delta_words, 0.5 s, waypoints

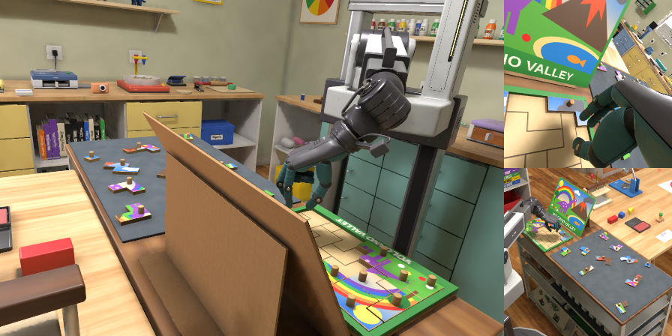R 117 283 611, -4 100 5, -100 -4 7, 24, tips 15 28 122, 24 68 123, 7 67 123, -9 32 78, -18 32 70. Base. Camera 360, 3 34 94, 100 -9 0

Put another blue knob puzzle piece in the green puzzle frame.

R left 179 away 72 tipnear 2 cw 20 tipright 1 open 1t500500500i500500500m500500500r500500499l500500501 B500500500
